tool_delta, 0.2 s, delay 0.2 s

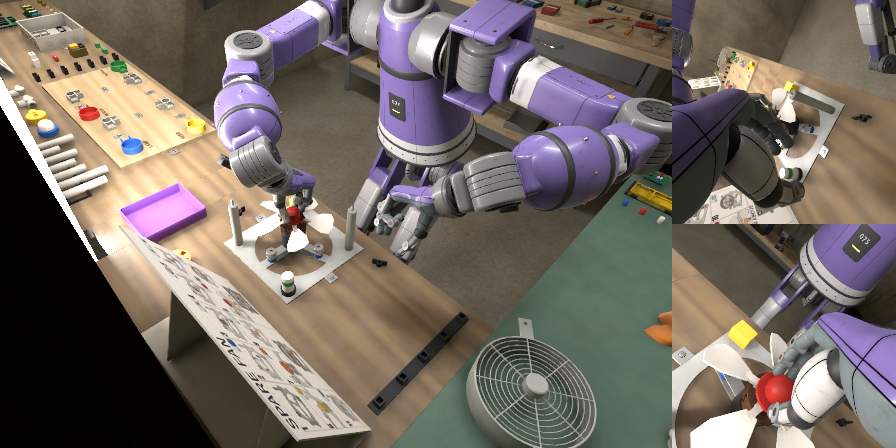R -67 614 668, 0 100 0, 56 0 83, 29, tips 12 24 124, 24 67 126, 6 68 126, -10 43 56. L 125 534 517, -37 91 -18, 44 0 -90, 39, tips 15 -20 124, 24 -74 125, 6 -74 125, -10 -40 66. Base. Camera 727, 3 70 72, 100 -4 0

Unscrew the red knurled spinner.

R501499500500500604505t502499500i500504500m500502500r500498508 L500499500500500500501t500500500i500501500m500500500r500500500 B500500500
